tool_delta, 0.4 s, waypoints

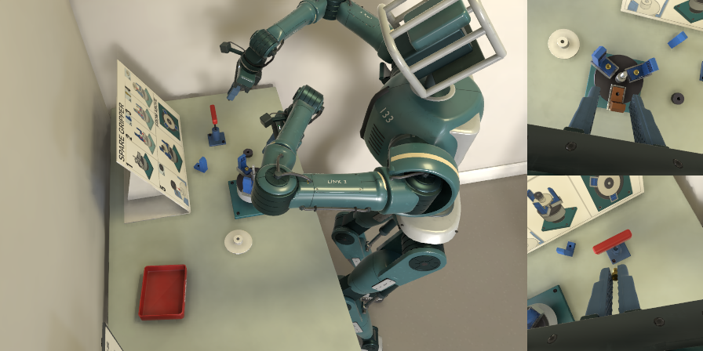R -102 945 1099, -47 88 4, 6 -1 100, 9. L 8 961 860, -46 88 -9, -17 1 98, 38. Base. Camera 2006, 0 77 64, 100 1 0

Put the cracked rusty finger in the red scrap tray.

R508521506500506502491 L490511500501500499500 B500500500
